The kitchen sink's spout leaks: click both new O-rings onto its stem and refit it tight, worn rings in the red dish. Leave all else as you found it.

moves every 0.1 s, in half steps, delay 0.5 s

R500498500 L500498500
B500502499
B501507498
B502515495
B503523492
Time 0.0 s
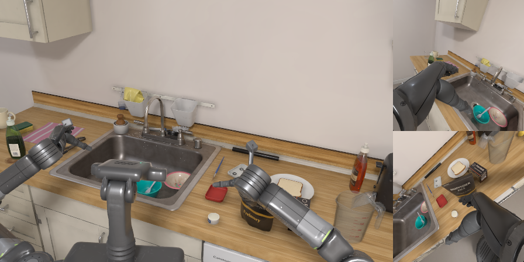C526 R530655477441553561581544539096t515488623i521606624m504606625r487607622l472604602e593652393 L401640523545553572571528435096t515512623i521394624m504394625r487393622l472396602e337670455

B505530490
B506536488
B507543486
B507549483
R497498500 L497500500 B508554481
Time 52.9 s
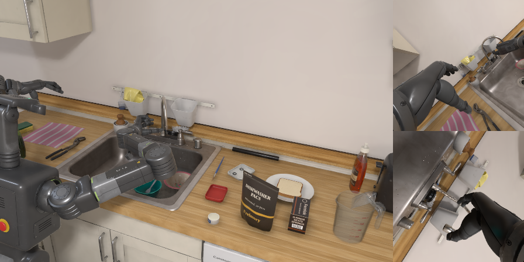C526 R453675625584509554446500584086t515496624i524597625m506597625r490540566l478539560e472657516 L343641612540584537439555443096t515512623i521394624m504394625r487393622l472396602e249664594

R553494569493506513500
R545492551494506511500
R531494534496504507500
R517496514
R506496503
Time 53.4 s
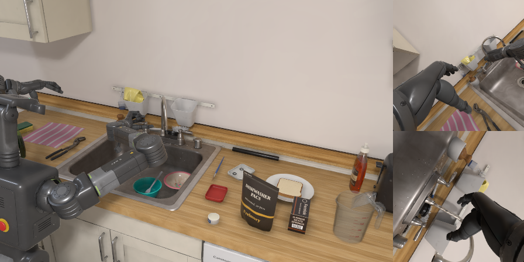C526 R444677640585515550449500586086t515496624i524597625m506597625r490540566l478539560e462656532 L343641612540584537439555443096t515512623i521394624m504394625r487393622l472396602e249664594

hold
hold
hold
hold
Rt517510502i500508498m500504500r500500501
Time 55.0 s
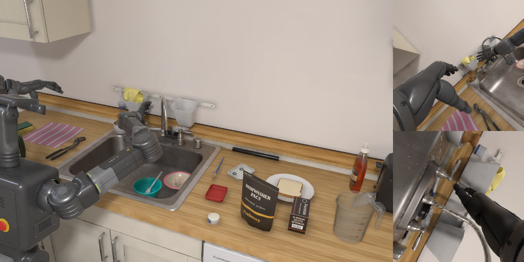C526 R454677652586524545453500588029t564600575i526640601m504648607r483641603l459614594e457656538 L343641612540584537439555443096t515512623i521394624m504394625r487393622l472396602e249664594

Rr502475493l504473494
Rt501498502m500493496l502488495
Rr500497498l501495497
R501498499l501498498
R508500506t500499500
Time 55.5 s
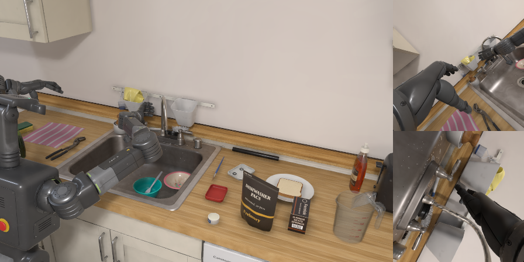C526 R454677652586524545453500588000t564598578i523588609m505596617r486595614l465589599e457656538 L343641612540584537439555443096t515512623i521394624m504394625r487393622l472396602e249664594

R514504514
R522506523
R529508530
R531508534
R529508533
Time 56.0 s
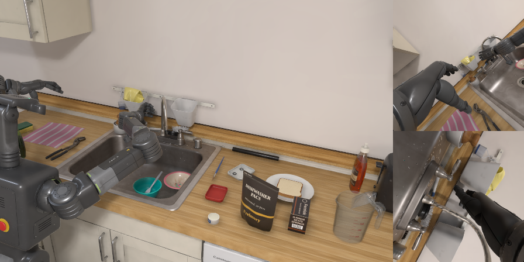C526 R454677652586524545453500588000t564596580i523580605m505584611r487579606l468569592e457656538 L343641612540584537439555443096t515512623i521394624m504394625r487393622l472396602e249664594

R529506533
R528506531e478512524
R535510524e483510520
R539508515
R535506505
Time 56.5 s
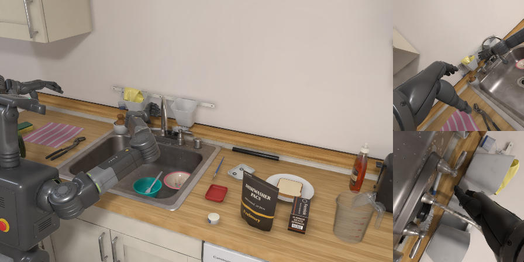C526 R461679660586524545453500588000t564596580i523580605m505584611r487578606l469569591e455659542 L343641612540584537439555443096t515512623i521394624m504394625r487393622l472396602e249664594

R527502496
hold
R506498494
hold
hold
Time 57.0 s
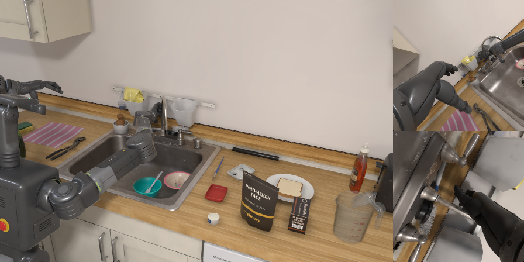C526 R469682667586524545453500588000t564596580i523580605m505584611r487578606l469569591e451662546 L343641612540584537439555443096t515512623i521394624m504394625r487393622l472396602e249664594

Ri499487493m500486492r501487492l501489493
hold
Ri499488492m500487491r500487492l501490493
Ri500490491m500489490r500489490l501492492
Ri500491490m500490490r500491490l501493491
Ri500492490m500491489r501492489l501494491
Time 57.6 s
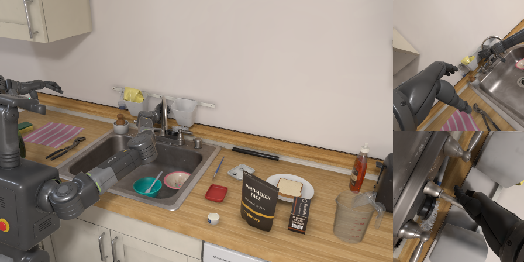C526 R472682667586524545453500588000t564596580i523580605m505583611r487578606l469568591e452663546 L343641612540584537439555443096t515512623i521394624m504394625r487393622l472396602e249664594

Ri500494490m500493489r500494489l500496491
Ri500494490m500493488r500494489l500496491
Ri500495492m500493488r500494489l500496491
Ri500501502m500494488r500494488l500496491
Ri500500499m500497495r500497495l500498496
